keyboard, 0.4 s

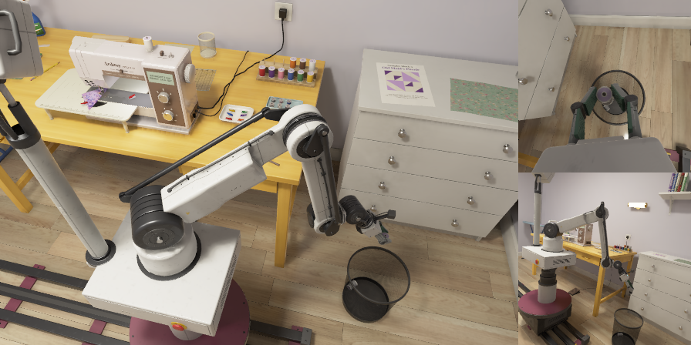R 466 1202 733, 65 75 4, 6 0 -100, 28. Base. Camera 1740, -1 75 66, 100 1 0

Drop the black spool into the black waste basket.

> d42 f91 s25 e2 x10
